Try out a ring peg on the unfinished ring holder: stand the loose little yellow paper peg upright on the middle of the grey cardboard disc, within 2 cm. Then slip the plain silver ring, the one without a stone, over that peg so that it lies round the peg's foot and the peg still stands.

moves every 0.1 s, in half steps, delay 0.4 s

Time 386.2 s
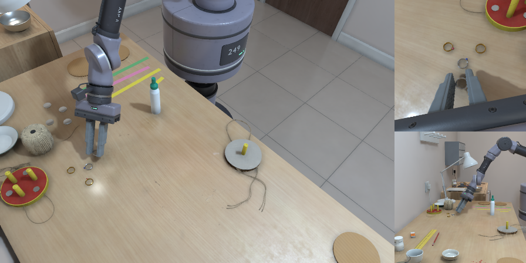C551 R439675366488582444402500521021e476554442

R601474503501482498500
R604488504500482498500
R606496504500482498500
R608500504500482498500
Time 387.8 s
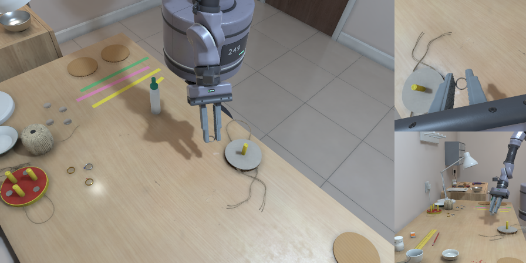C551 R522661369513582444403499476021e515533441

R546518504500496500500
R525510500
hold
hold
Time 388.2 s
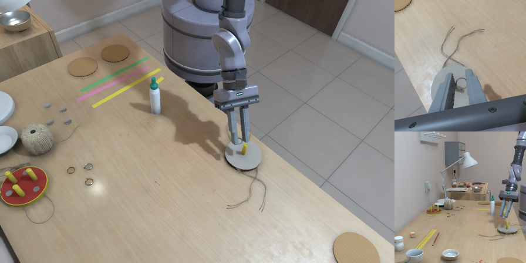C551 R541664370518582445405500467021e526534439

hold
R498504500
R498512500
R500522500
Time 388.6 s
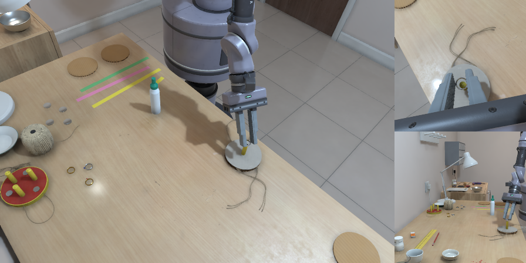C551 R546665371519582446406500466021e529536438

R500530500
R500536500
R500538500
R500534500
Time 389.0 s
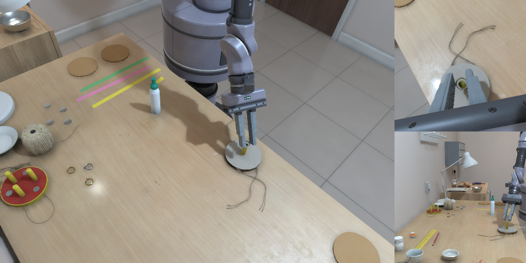C551 R546668371519582446406500466021e529538437

R500528500
R500518500
R500508502
hold
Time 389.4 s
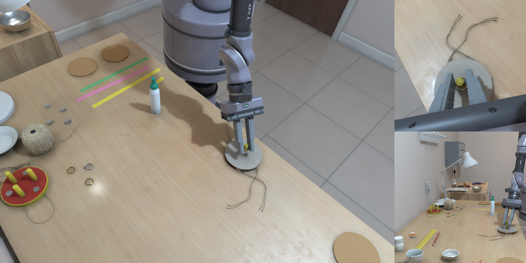C551 R546675371519582446406500466021e530543433

hold
hold
R500500500500500500515
hold
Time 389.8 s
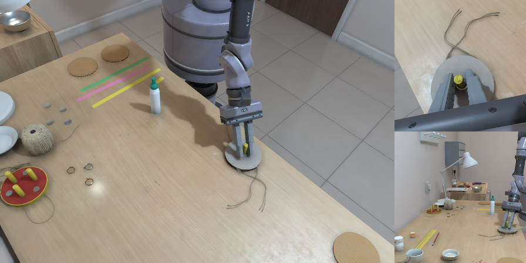C551 R546678371519582445406500466021e530546431

hold
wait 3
R498490500
R497470505
R496446511
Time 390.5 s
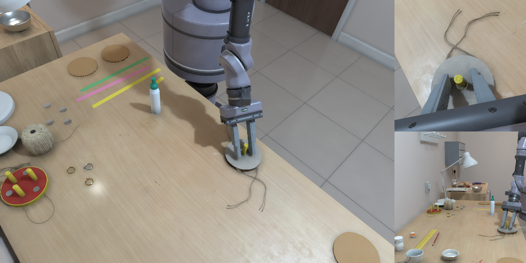C551 R546678371519582445406500466036e530546431

R495426515
R493418522
R490420527
R490432529
R490450527
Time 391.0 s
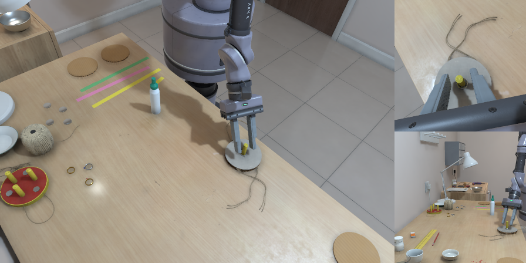C551 R545672372519582445406500466036e529541435

R494468518
R498486509
hold
hold
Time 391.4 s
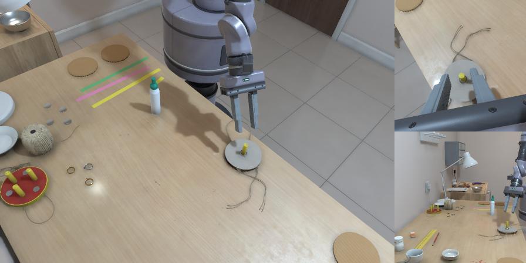C551 R543655378519581445406499466036e527527447

hold
hold
hold
hold
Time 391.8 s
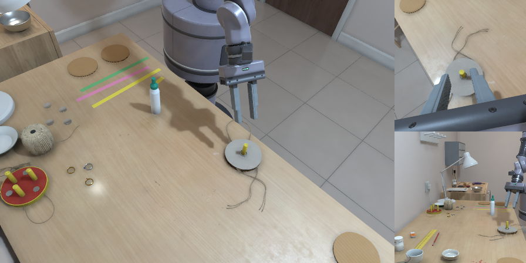C551 R542651380519582445406500466036e526523451

hold
hold
hold
hold
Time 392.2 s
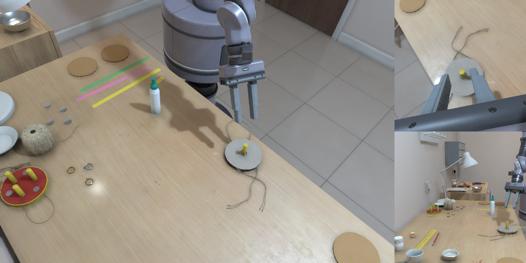C551 R542651380519582445406500466036e526523451

hold
hold
hold
hold
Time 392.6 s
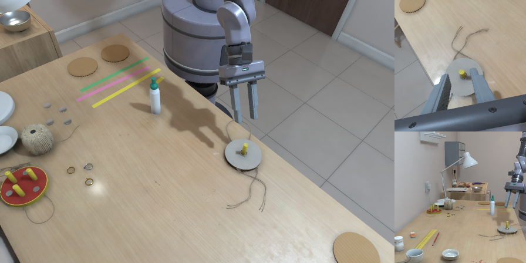C551 R542651380519582445406500466036e526523451

done
